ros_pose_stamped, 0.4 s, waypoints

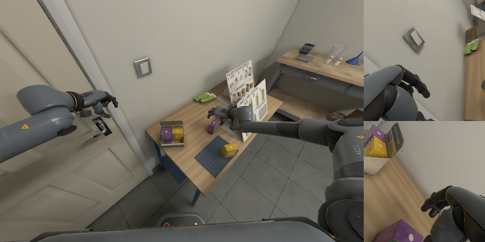R 664 -252 135, 30 1 -95, 63 75 20, 73, tips 17 2 124, 28 91 125, 6 92 125, -17 92 121. L 532 292 373, 24 -7 -97, -94 24 -25, 24, tips 17 -19 124, 26 -74 125, 6 -44 75, -13 -41 67. Base. Camera 128 -3 739, 66 -3 -75, -4 -100 0
right_pose: {position: {x: 0.6642, y: -0.2520, z: 0.1353}, orientation: {x: 0.346, y: 0.926, z: 0.056, w: 0.140}}
right_gripper: {position: 0.0734}
right_thumb: {thumb_x: 0.0167, thumb_y: 0.0017, thumb_z: 0.1237}
right_index: {index_x: 0.0276, index_y: 0.0913, index_z: 0.1248}
right_middle: {middle_x: 0.0056, middle_y: 0.0917, middle_z: 0.1246}
right_ring: {ring_x: -0.0166, ring_y: 0.0917, ring_z: 0.1212}
left_pose: {position: {x: 0.5317, y: 0.2916, z: 0.3731}, orientation: {x: -0.609, y: 0.783, z: -0.101, w: 0.074}}
left_gripper: {position: 0.0238}
left_thumb: {thumb_x: 0.0165, thumb_y: -0.0185, thumb_z: 0.1241}
left_index: {index_x: 0.0260, index_y: -0.0739, index_z: 0.1252}
left_middle: {middle_x: 0.0056, middle_y: -0.0437, middle_z: 0.0747}
left_ring: {ring_x: -0.0131, ring_y: -0.0405, ring_z: 0.0666}
base: {forward: 0.0000, left: 0.0000, turn_left: 0.000}

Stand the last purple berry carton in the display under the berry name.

right_pose: {position: {x: 0.6692, y: -0.2522, z: 0.1053}, orientation: {x: 0.346, y: 0.926, z: 0.056, w: 0.140}}
right_gripper: {position: 0.0681}
right_thumb: {thumb_x: 0.0168, thumb_y: 0.0047, thumb_z: 0.1237}
right_index: {index_x: 0.0276, index_y: 0.0893, index_z: 0.1248}
right_middle: {middle_x: 0.0056, middle_y: 0.0895, middle_z: 0.1246}
right_ring: {ring_x: -0.0166, ring_y: 0.0897, ring_z: 0.1212}
left_pose: {position: {x: 0.5318, y: 0.2917, z: 0.3738}, orientation: {x: -0.609, y: 0.783, z: -0.101, w: 0.074}}
left_gripper: {position: 0.0236}
left_thumb: {thumb_x: 0.0166, thumb_y: -0.0184, thumb_z: 0.1241}
left_index: {index_x: 0.0255, index_y: -0.0741, index_z: 0.1252}
left_middle: {middle_x: 0.0056, middle_y: -0.0439, middle_z: 0.0745}
left_ring: {ring_x: -0.0132, ring_y: -0.0405, ring_z: 0.0667}
